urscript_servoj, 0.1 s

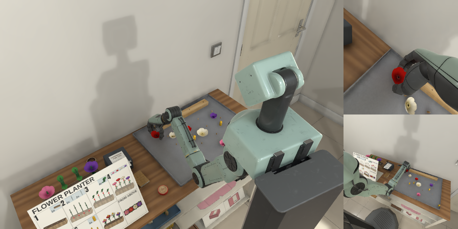R joints -2 24 91 10 -78 -16, 717 72 51, 1 0 -100, 95 31 1, 53, tips 19 19 149, 31 90 150, 8 91 150, -13 50 74. Torso joints 635. Base. Camera -337 438 1215, 68 -30 -67, -41 -91 -1
servoj([-0.0280, 0.4154, 1.5832, 0.1796, -1.3689, -0.2706])
rq_move(138)
set_thumb([0.019, 0.019, 0.149])
set_index([0.031, 0.090, 0.150])
set_middle([0.008, 0.091, 0.150])
set_ring([-0.013, 0.050, 0.074])
set_torso([0.635])
set_base([0.000, 0.000, 0.0000])

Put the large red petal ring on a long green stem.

servoj([-0.0280, 0.4269, 1.6020, 0.1785, -1.4023, -0.2648])
rq_move(172)
set_thumb([0.019, 0.022, 0.149])
set_index([0.030, 0.089, 0.150])
set_middle([0.008, 0.090, 0.150])
set_ring([-0.013, 0.049, 0.074])
set_base([0.000, 0.000, -0.0005])
